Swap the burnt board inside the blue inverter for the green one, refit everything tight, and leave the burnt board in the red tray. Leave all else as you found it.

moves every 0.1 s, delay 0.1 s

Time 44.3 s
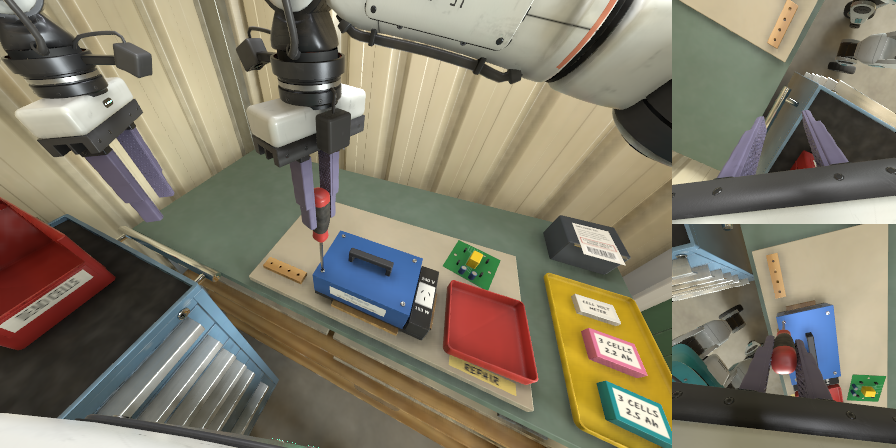C545 R493561315500600500571500570028e562508289 L424562323501600501522500402054e375524275 E508545

R501494501500529500500
R500497499500548500500
R500499499500556500500
R499500500500557500500
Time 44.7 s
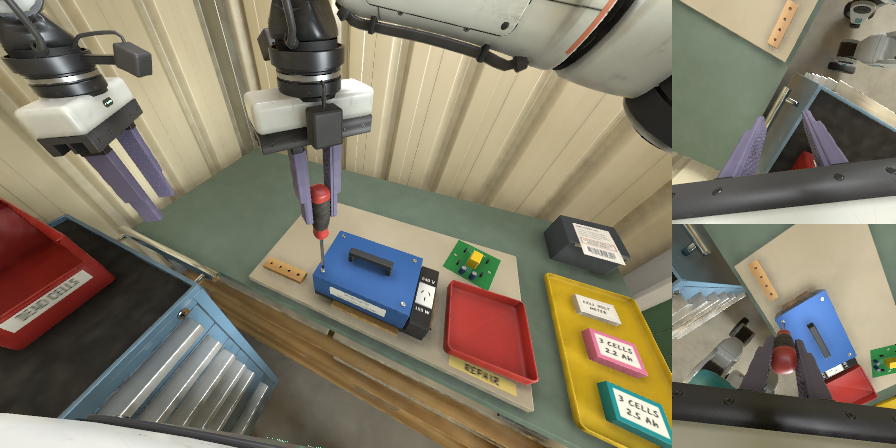C545 R493559315500600500594500534028e562505288 L424562323500600501521500402054e375524275 E508545

R500500500500557501500e500488495
R500500500500557501500
R500499500500557500500
R500499500500557500500
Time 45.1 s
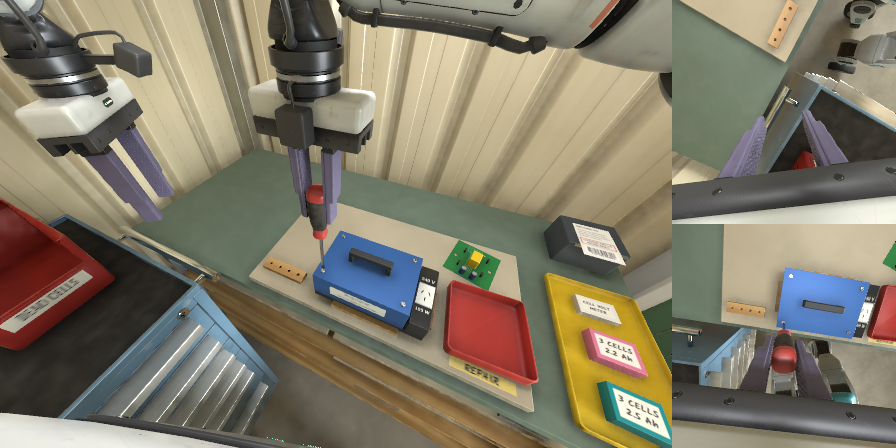C545 R493560315500600500580500441028e561500286 L424562323500600501521500402054e375524275 E508545

R499500500500557500500
R500500500500557500500e498486492
R500500500500557500500
R499499500501557500500
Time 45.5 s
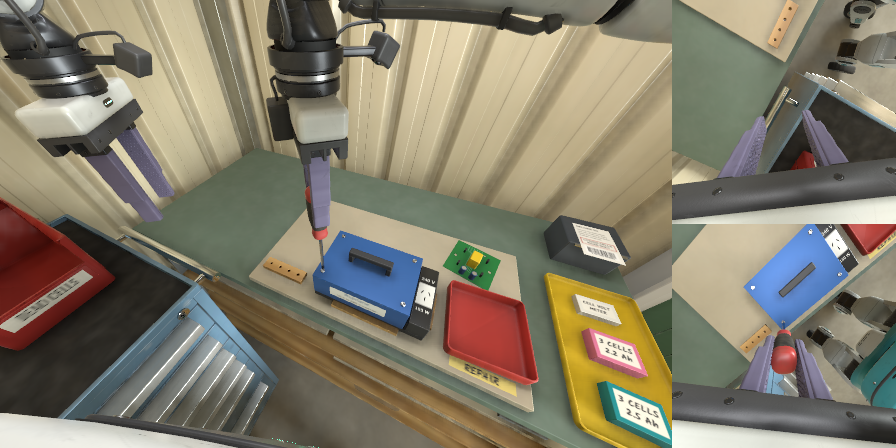C545 R493560315500600500517500401028e560496283 L424562323500600500521500402054e375524275 E508545

R499500500501557500500
R500500500500557500500e495486490
R501500500500557500500
R500499500500557500500
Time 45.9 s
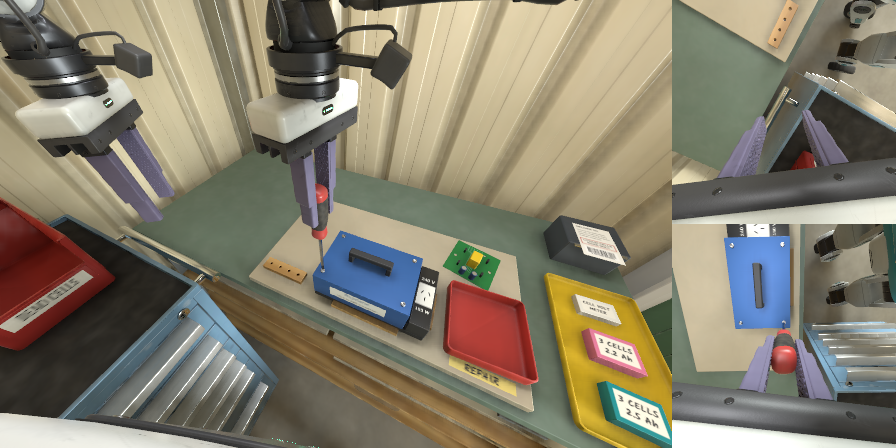C545 R492560315500600500435500424028e559490280 L424562323500600500521500402054e375524275 E508545

R500499500500557500500
R500500500500557500500
R500500500501557500500e490485487
R500500500500557500500
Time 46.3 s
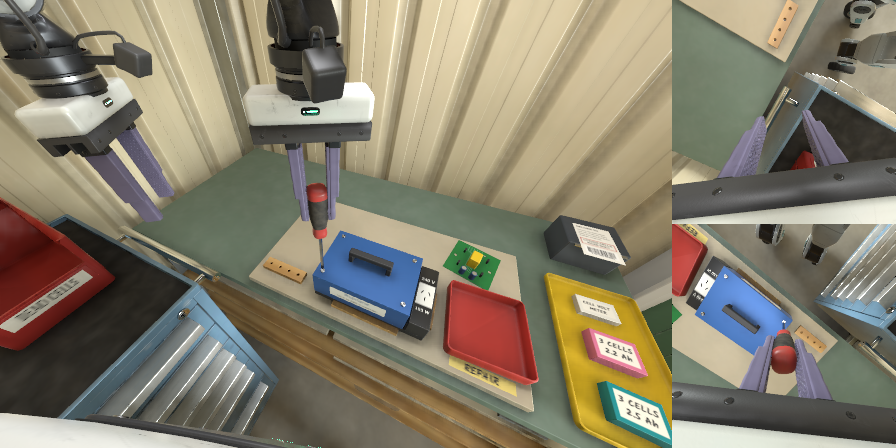C545 R493560315500600500400500502028e556485275 L424562323500600500522500402054e375524275 E508545

R500499500500557500500
R500500500500553499500
R500505500500533499500
R500509500500507500500
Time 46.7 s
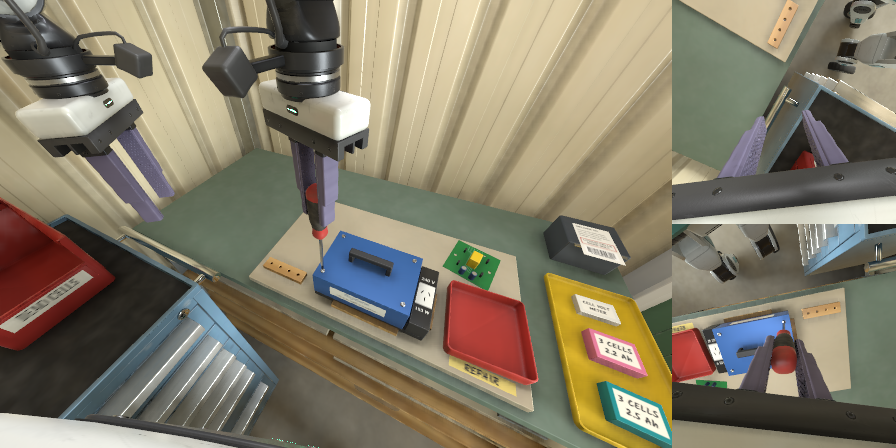C545 R493560315500600500436500577028e551479270 L424562323500600500521500402054e375524275 E508545

R500506500500477500500
R500505500500453500500e509509510
R501504500499443500500e511512512
R501504500499441500500e512514513
